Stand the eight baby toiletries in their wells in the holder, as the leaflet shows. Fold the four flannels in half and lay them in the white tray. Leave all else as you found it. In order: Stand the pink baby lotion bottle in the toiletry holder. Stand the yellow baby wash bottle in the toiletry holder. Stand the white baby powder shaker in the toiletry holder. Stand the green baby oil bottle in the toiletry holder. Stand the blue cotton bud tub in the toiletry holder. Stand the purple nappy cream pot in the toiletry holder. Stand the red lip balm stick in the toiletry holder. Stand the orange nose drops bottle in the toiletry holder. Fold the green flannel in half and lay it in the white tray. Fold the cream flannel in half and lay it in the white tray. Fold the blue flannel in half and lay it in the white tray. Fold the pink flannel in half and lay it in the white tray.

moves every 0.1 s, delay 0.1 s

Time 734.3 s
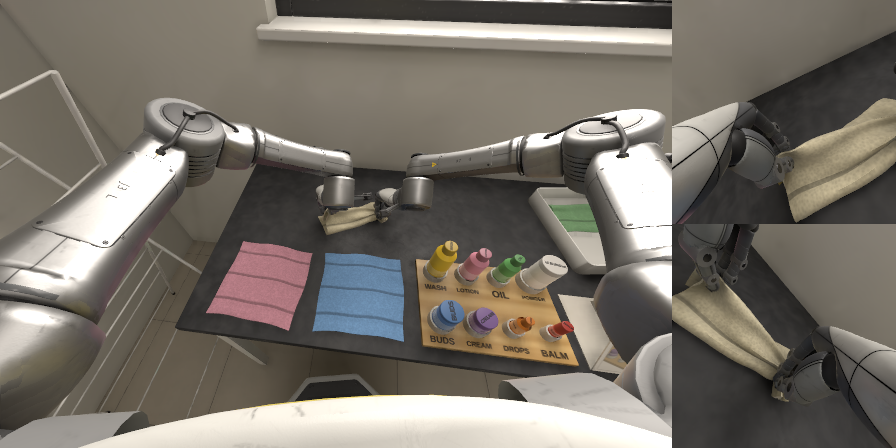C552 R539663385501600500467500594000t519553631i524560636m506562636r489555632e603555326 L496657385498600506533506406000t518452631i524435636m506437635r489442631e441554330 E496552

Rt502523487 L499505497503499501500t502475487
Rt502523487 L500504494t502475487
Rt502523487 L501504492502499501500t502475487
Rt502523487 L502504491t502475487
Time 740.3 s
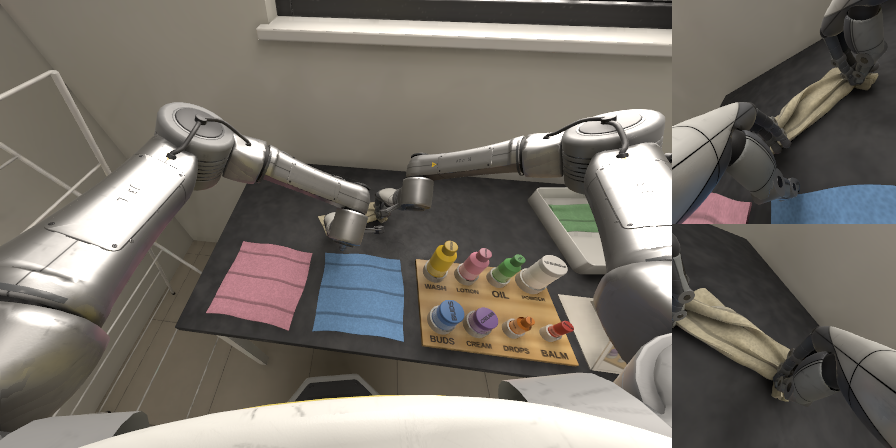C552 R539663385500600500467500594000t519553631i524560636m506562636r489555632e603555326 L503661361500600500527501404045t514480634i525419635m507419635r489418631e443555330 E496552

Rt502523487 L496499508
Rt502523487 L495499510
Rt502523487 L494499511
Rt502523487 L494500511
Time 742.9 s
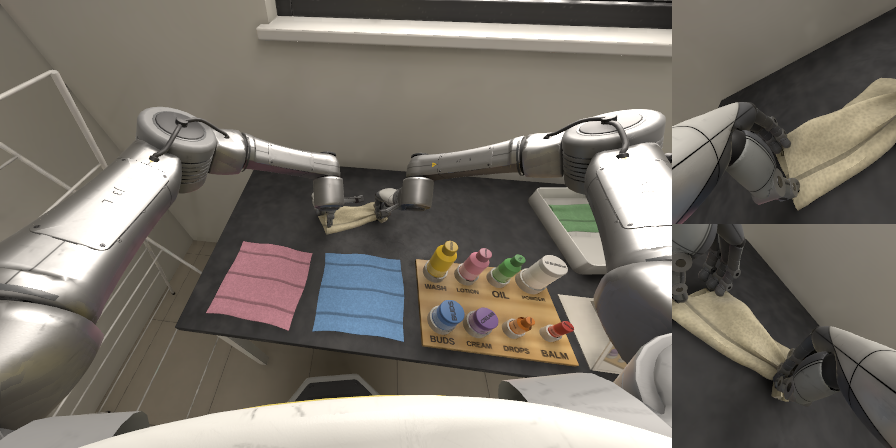C552 R539663385500600500467500594000t519553631i524560636m506562636r489555632e604555326 L493661383501600495527495404045t514480634i525419635m507419635r489418631e436556330 E496552

Rt502523487 L503496500
Rt502523487 L504496501501500500500
Rt502523487 L505497502502499501500
Rt502523487 L505500502503499501500
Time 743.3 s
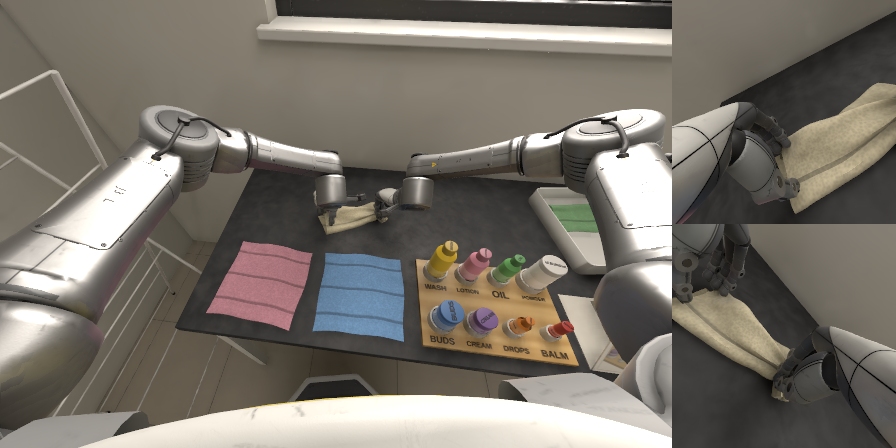C552 R540663385501600500467500594000t519553631i524560636m506562636r489555632e604555326 L495660385501600497528497404045t514480634i525419635m507419635r489418631e439556330 E496552

Rt502523487 L504503502503499501500
Rt502523487 L503504501503499501500
Rt502523487 L501504500
Rt502523487 L499504499
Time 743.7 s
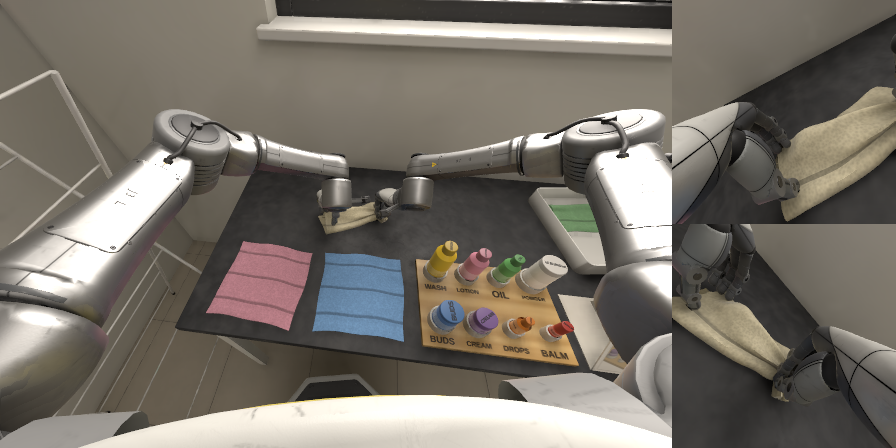C552 R539663385500600500467500594000t519553631i524560636m506562636r489555632e603555326 L496662386499600500529500404045t514480634i525419635m507419635r489418631e442558330 E496552

Rt502523487 L499503499
Rt502523487 L499502498
Rt502523487 L500500497
Rt502523487 L500499497
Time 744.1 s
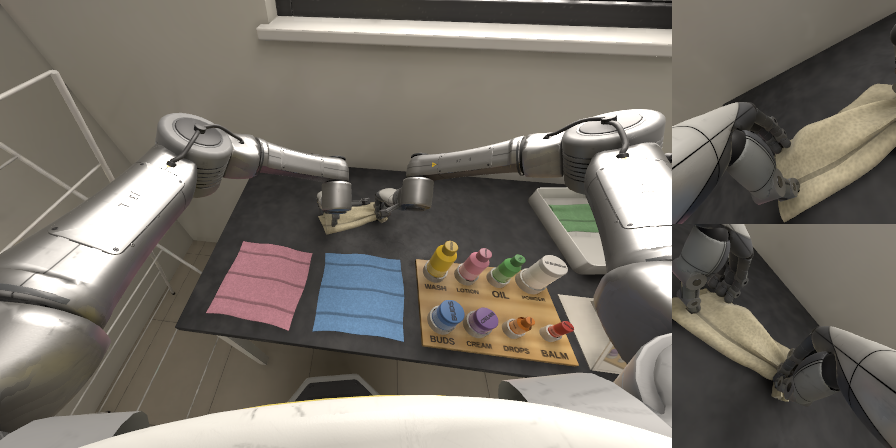C552 R539663385501600500467500594000t519553631i524560636m506562636r489555632e603555326 L496663385500600500529500404045t514480634i525419635m507419635r489418631e442558330 E496552

Rt502523487 L500499496
Rt502523487 L501500494
Rt502523487 L501499493
Rt502523487 L501499493
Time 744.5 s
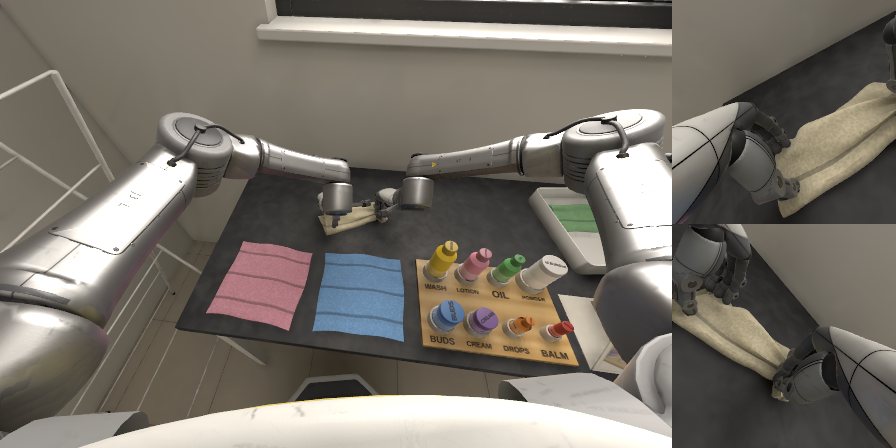C552 R539663385500600500467500594000t519553631i524560636m506562636r489555632e603555326 L497663383500600500528501404045t514480634i525419636m507419635r489418631e442558330 E496552

Rt502523487 L501499494
Rt502523487 L501500493
Rt502523487 L501500493
Rt502523487 L501499493
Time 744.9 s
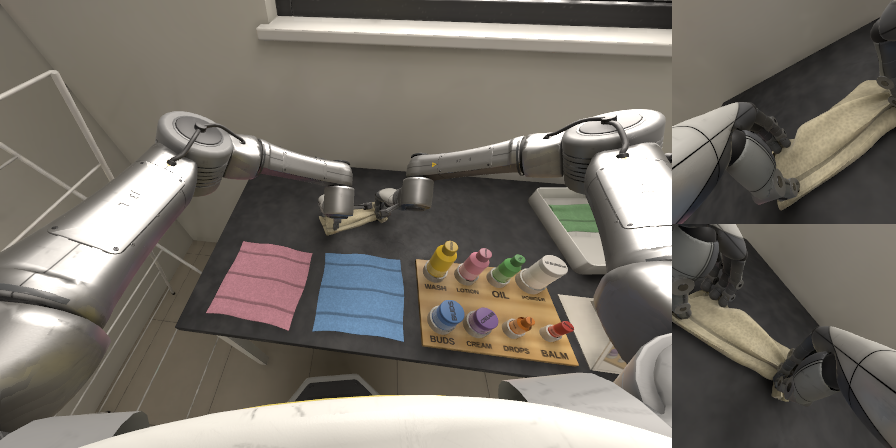C552 R539663385500600500467500594000t519553631i524560636m506562636r489555632e603555326 L498663381500600500529501404045t514480634i525419636m507419635r489418631e442558330 E496552

Rt502523487 L501499493
Rt502523487 L501500493
Rt502523487 L501500493
Rt502523487 L501499494
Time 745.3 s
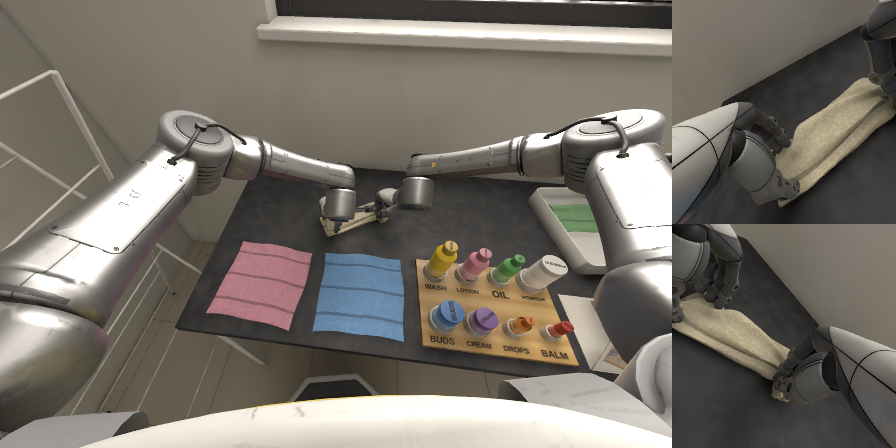C552 R539663385500600500467500594000t519553631i524560636m506562636r489555632e603555326 L499663379500600500529501404045t514480634i525418636m507419635r489418631e443557330 E496552

Rt502523487 L500499494
Rt502523487 L500500495
Rt502523487 L500500496i500502499
Rt502523487
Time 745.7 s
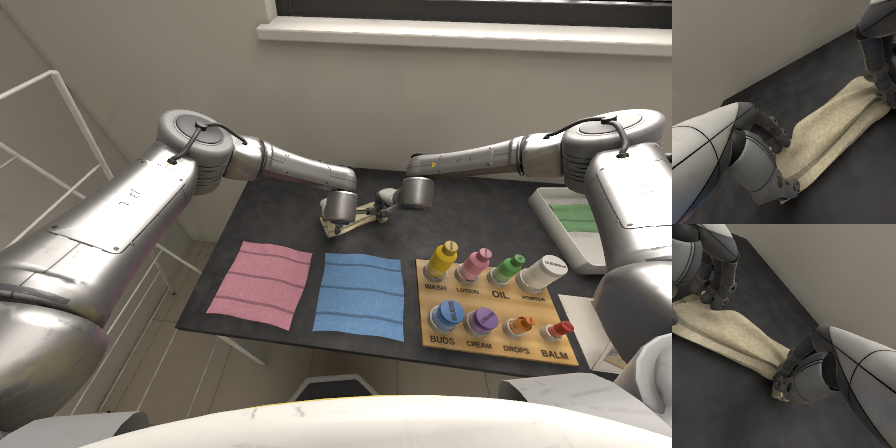C552 R539663385500600500467500594000t519553631i524560636m506562636r489555632e603555326 L499663377500600500529501404045t514480634i525418635m507419635r489418631e443557330 E496552

Rt502523487
Rt502523487
Rt502523487
Rt502523487 Li500502500
Rt502523487
Rt502523487 L499498498
Rt502523487 L499496498t500499500i500500501r500501500
Rt502523487 L500494498t500495499i500502500m500501500r500505500
Rt502523487 L500494496t501490499i499505500m500502500
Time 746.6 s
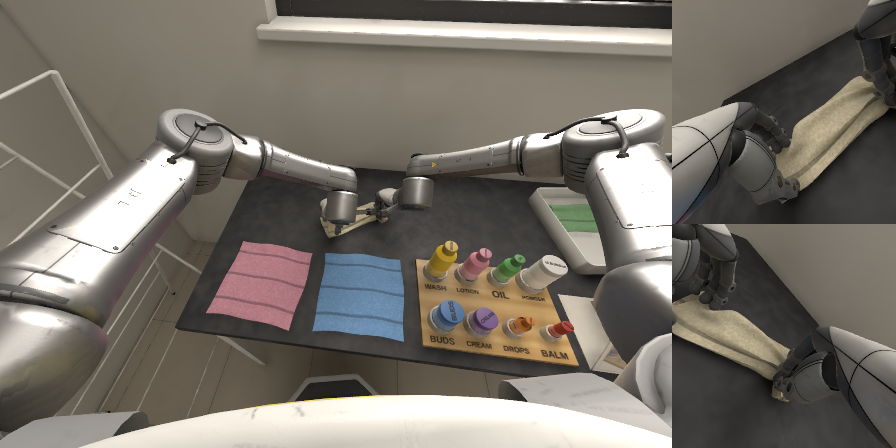C552 R539663385500600500467500594000t519553631i524560636m506562636r489555632e603555326 L499662377500600500529501404045t514479634i525418636m507419635r489419631e443556330 E496552

Rt502523487 L500494495501499500500t500501500i500501500m500501500r500499500
Rt502523487 L500495493t499503501r500498500
Rt502523487 L500497492502499500500i500499500m500501500
Rt502523487 L500498492502498501500t500501500i500501500
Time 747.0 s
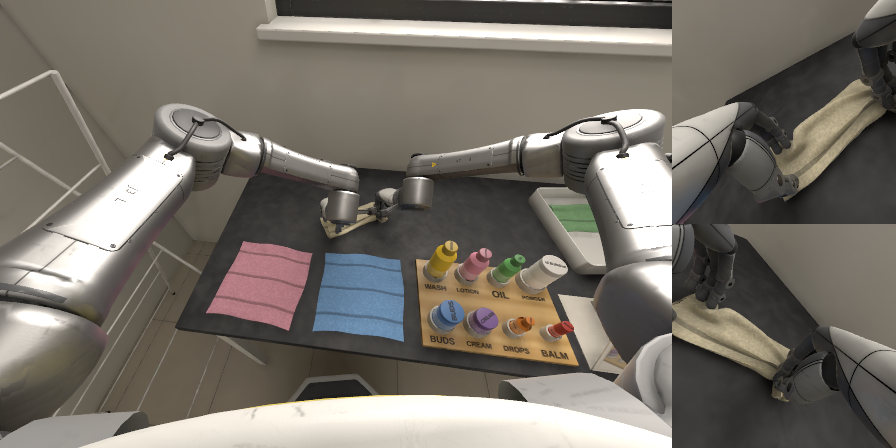C552 R539663385500600500467500594000t519553631i524560636m506562636r489555632e603555326 L499660375500600502530502404041t514477634i525420636m507420635r489420631e442555330 E496552

Rt502523487 L500498492502498501500
Rt502523487 L500498493
Rt502523487 L500499495501499500500
Rt502523487
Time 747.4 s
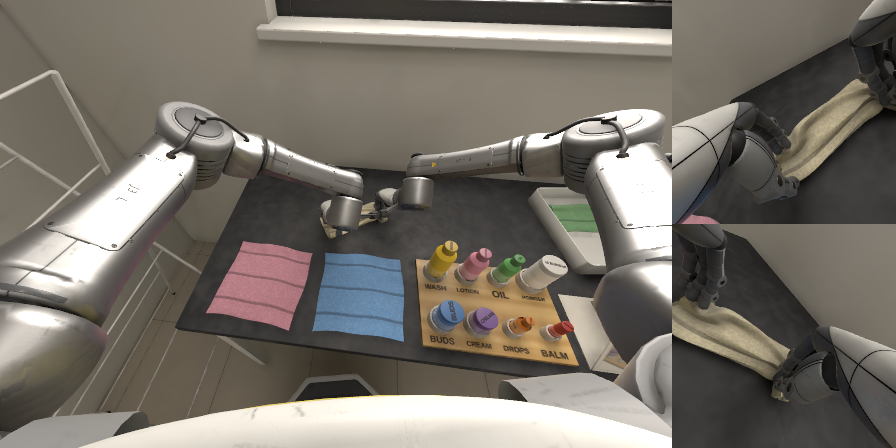C552 R539663385500600500467500594000t519553631i524560636m506562636r489555632e603555326 L500660372499600504532504405041t514478634i525421635m507421635r489420631e444554330 E496552

Rt502523487
Rt502523487
Rt502523487
Rt502523487
Rt502523487
Rt502523487 L498499500
Rt502523487 L498499503
Rt502523487 L497499505
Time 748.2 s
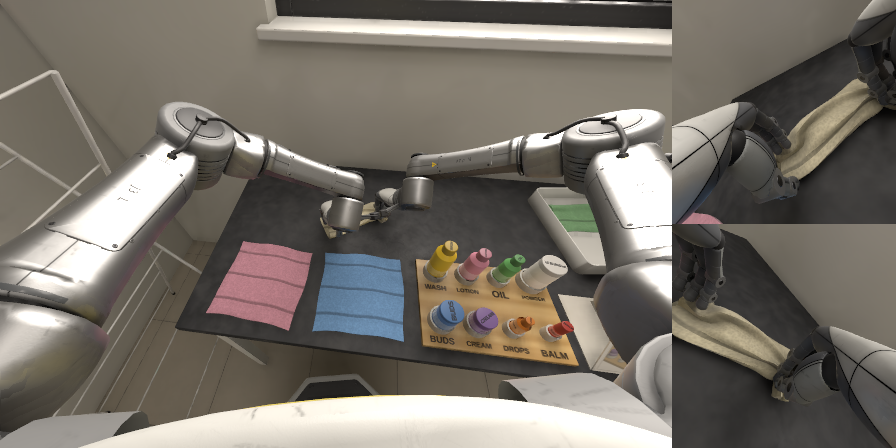C552 R539663385500600500467500594000t519553631i524560636m506562636r489555632e603555326 L500660373499600505532505405041t514478634i525421635m507421635r489420631e444555330 E496552

Rt502523487 L496498506
Rt502523487 L495498507r500501500
Rt502523487 L496496507t500498500i500502500m500501500r500502500
Rt502523487 L498493505t500496500i500503500r500505500
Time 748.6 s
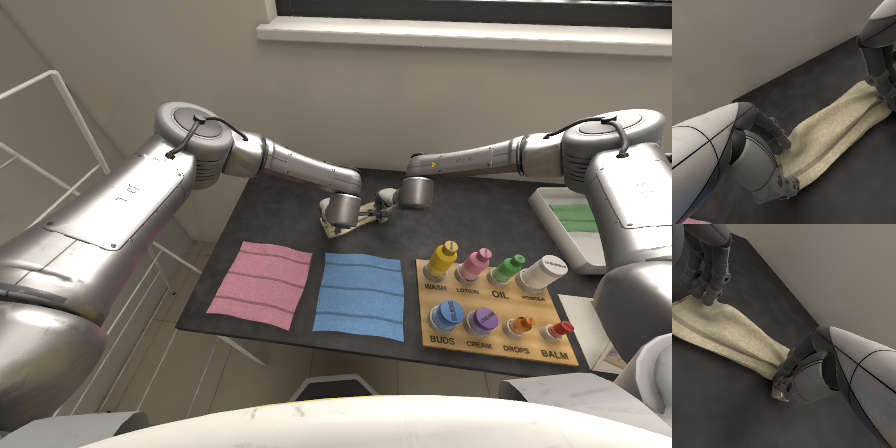C552 R539663385500600500467500594000t519553631i524560636m506562636r489555632e603555326 L498660376499600504532505405040t514478634i525421635m507421635r489421631e443554330 E496552

Rt502523487 L498490502t500500501i500501500m500500501r500501500
Rt502523487 L499490499t500499500i500501500r500501500
Rt502523487 L500491497t500494499i500504499m500502500r500503500
Rt502523487 L501494493t500499500i500501500r500501500
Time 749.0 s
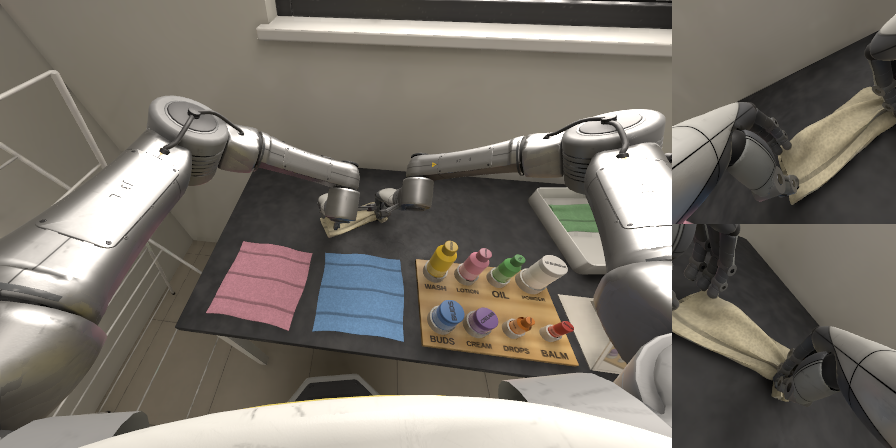C552 R539663385500600500467500594000t519553631i524560636m506562636r489555632e603555326 L498656377499600505532505405035t514474634i525424635m507422636r489424631e442552330 E496552

Rt502523487 L502496490t500497499i500502499
Rt502523487 L503497489501501501500t500502500i500499500m500501500
Rt502523487 L503498489t500501500r500499500
Rt502523487 L503501489500500500500
